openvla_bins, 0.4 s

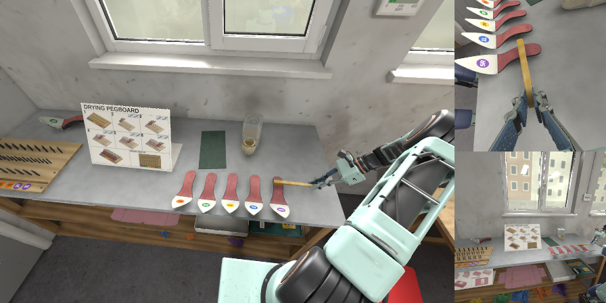R 382 146 817, -66 49 57, 12 -68 72, 13. Base. Head 6 49. Camera 757, 0 -66 -75

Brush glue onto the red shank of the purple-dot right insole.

132 112 148 108 128 128 17 128 128 128 128 128
